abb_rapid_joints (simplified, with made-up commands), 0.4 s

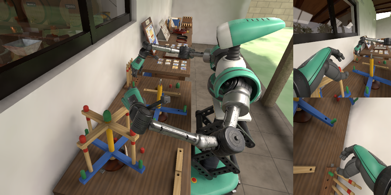R joints 85 34 -64 78 71 -80 -31, 622 -158 197, 15 -37 -92, 44 86 -27, 34, tips 15 23 124, 23 71 125, 7 71 125, -10 40 66, -22 39 59. L joints 36 71 -1 77 142 -84 -33, 467 385 355, -1 -76 -65, -68 48 -56, 46, tips 15 -17 124, 24 -77 126, 6 -78 125, -10 -40 66, -22 -39 59. Torso joints 249. Base. Camera 317 978 774, 17 -81 -56, -98 -22 2
T_ROB_R: MoveAbsJ [84.5,34.1,-64.2,78.2,71.3,-79.9,-31.3], v10, fine, tool0;
T_ROB_R: g_MoveTo 33.5;
T_ROB_R: Set_thumb [15.1,22.8,123.7];
T_ROB_R: Set_index [23.5,71.3,124.9];
T_ROB_R: Set_middle [6.7,71.4,125.1];
T_ROB_R: Set_ring [-9.8,39.9,65.8];
T_ROB_R: Set_little [-21.7,39.0,59.3];
T_ROB_L: MoveAbsJ [35.6,71.3,-1.3,77.5,141.8,-83.7,-33.4], v10, fine, tool0;
T_ROB_L: g_MoveTo 45.8;
T_ROB_L: Set_thumb [15.1,-16.6,124.4];
T_ROB_L: Set_index [23.9,-77.1,125.7];
T_ROB_L: Set_middle [6.4,-77.5,125.2];
T_ROB_L: Set_ring [-10.3,-40.1,65.9];
T_ROB_L: Set_little [-21.6,-38.7,59.3];
Set_torso [249.2];
Set_base [0.0,0.0,0.0];

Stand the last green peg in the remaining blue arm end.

T_ROB_R: MoveAbsJ [74.4,41.5,-59.2,72.9,78.0,-62.9,-61.6], v300, fine, tool0;
T_ROB_R: g_MoveTo 33.6;
T_ROB_R: Set_thumb [15.2,22.8,123.7];
T_ROB_R: Set_index [23.5,71.9,124.9];
T_ROB_R: Set_ring [-9.8,39.8,65.8];
T_ROB_R: Set_little [-21.6,39.0,58.6];
T_ROB_L: MoveAbsJ [35.7,71.3,-1.4,77.4,141.7,-83.7,-33.4], v10, fine, tool0;
T_ROB_L: g_MoveTo 45.5;
T_ROB_L: Set_ring [-10.4,-40.3,65.9];
T_ROB_L: Set_little [-21.3,-38.4,59.3];
Set_base [-0.1,0.0,0.0];
